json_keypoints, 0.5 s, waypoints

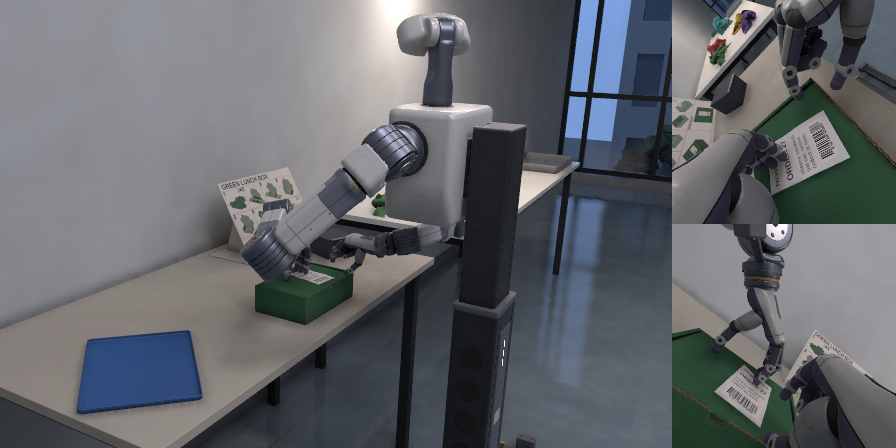R 333 -57 901, 56 0 -83, 83 0 56, 23, tips 15 20 125, 15 73 125, 6 44 74, -10 40 66, -22 39 60. L 439 14 876, 9 4 -100, -2 100 4, 76, tips 15 -1 124, 21 -93 125, 3 -92 125, -12 -92 122, -28 -94 107. Base. Camera -541 1512 1509, 48 -84 -26, -86 -50 3
{"right": {"points": [265.7, -58.0, 1000.9, 315.1, -57.5, 889.5, 350.6, -57.3, 913.5], "thumb": [14.8, 20.4, 124.6], "index": [15.3, 72.9, 125.3], "middle": [6.4, 43.7, 74.2], "ring": [-10.2, 40.4, 66.2], "little": [-21.8, 38.7, 59.7]}, "left": {"points": [427.9, 9.6, 995.2, 437.4, 62.4, 877.6, 439.8, -33.5, 874.0], "thumb": [14.7, -1.4, 124.1], "index": [20.9, -93.0, 125.5], "middle": [3.5, -91.8, 125.1], "ring": [-12.3, -92.2, 121.6], "little": [-27.7, -93.6, 107.5]}, "base": [0.0, 0.0, 0.000]}

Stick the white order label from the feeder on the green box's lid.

{"right": {"points": [287.9, -193.4, 1031.3, 331.0, -187.9, 917.4, 367.5, -183.1, 939.5], "thumb": [14.7, 20.0, 124.7], "index": [15.1, 72.3, 125.3], "middle": [6.3, 44.0, 74.0], "ring": [-10.2, 40.4, 65.9], "little": [-21.5, 38.7, 59.7]}, "left": {"points": [402.0, 24.6, 986.0, 411.0, 81.3, 870.2, 413.4, -14.2, 863.3], "thumb": [14.7, -1.4, 124.2], "index": [21.6, -92.7, 125.2], "middle": [4.6, -91.0, 125.4], "ring": [-12.3, -92.3, 121.6]}, "base": [0.0, -0.1, 0.000]}
